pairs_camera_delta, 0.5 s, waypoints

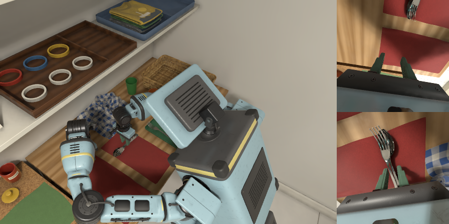R -230 159 1229, -6 67 74, -82 -45 35, 24. L -366 203 1047, -6 67 74, 83 45 -33, 44. Base. Camera 1867, 7 -67 -74

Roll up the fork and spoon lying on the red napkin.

R: position x=+0 y=-27 z=-5 rotation rx=-0.1 ry=+0.0 rz=+0.0 grip=+8 | L: position x=+10 y=-28 z=+77 rotation rx=+0.1 ry=-0.1 rz=+0.0
